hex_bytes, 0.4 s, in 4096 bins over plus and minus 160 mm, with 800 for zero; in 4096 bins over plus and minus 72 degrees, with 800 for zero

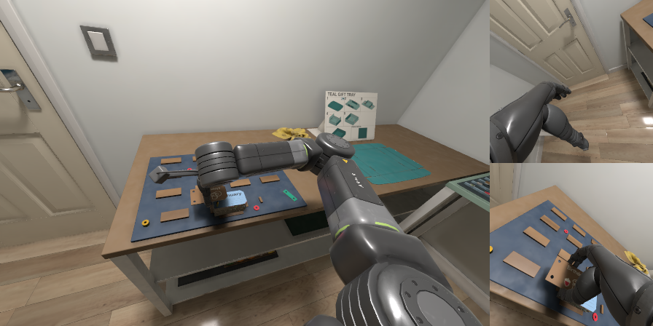R -76 382 328, -1 100 1, -28 -2 96, 53, tips 15 12 125, 24 79 125, 6 80 125, -10 41 57, -22 41 52. L -554 181 -104, 0 100 0, 61 0 -80, 96, tips 15 12 123, 21 -106 124, 4 -106 125, -13 -107 122, -28 -104 102. Base. Head -38 30. Camera 470, 7 61 79, 99 -11 0

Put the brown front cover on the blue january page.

4A87EE8418008008009958008008008008008008008008007F58147F28008008008068067FB800800800000800800800800800800800800800800800800800800800800800800800800
